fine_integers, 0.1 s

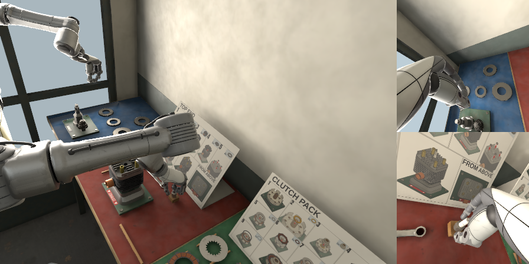R 610 -118 893, 0 0 -100, 87 -50 0, 19, tips 14 26 134, 17 75 135, 7 47 80, -11 43 71. L 504 439 1169, 0 0 -100, -87 -50 0, 0, tips 19 -45 122, 20 -58 124, 7 -47 74, -11 -45 65. Base. Camera 155 -748 1757, 53 62 -58, 80 -59 11
60972,-11850,89320,-27149,-15755,-36,1909,1447,2587,13445,1653,7506,13507,708,4725,7999,-1063,4334,7128,50394,43869,116927,27216,-15687,55,0,1869,-4463,12204,1955,-5756,12369,668,-4715,7366,-1065,-4452,6519,0,0,0

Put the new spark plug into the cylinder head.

60960,-11849,89235,-27149,-15758,-62,1914,1456,2594,13446,1712,7551,13499,702,4743,7985,-1064,4366,7052,50389,43905,116911,27216,-15685,54,0,1869,-4563,12104,1986,-5469,12276,659,-4727,7373,-1050,-4473,6593,-3,8,0
